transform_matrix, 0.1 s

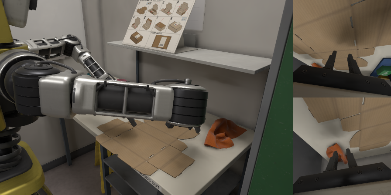R 588 -241 102, 53 5 -85, -6 100 2, 26. L 467 17 71, 42 -22 -88, 43 90 -2, 35. Base. Camera -51 -666 550, 61 69 -39, 75 -66 0
right matrix: -0.846 -0.059 0.530 0.588 -0.039 0.998 0.049 -0.241 -0.532 0.021 -0.847 0.102; gripper: 0.026
left matrix: -0.801 0.430 0.416 0.467 0.370 0.902 -0.222 0.017 -0.471 -0.024 -0.882 0.071; gripper: 0.035
base: 0.000 0.000 0.000

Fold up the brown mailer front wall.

right matrix: -0.899 -0.087 0.429 0.563 -0.032 0.991 0.134 -0.202 -0.437 0.106 -0.893 0.092; gripper: 0.000
left matrix: -0.843 0.356 0.404 0.419 0.257 0.925 -0.278 0.011 -0.473 -0.130 -0.872 0.067; gripper: 0.000
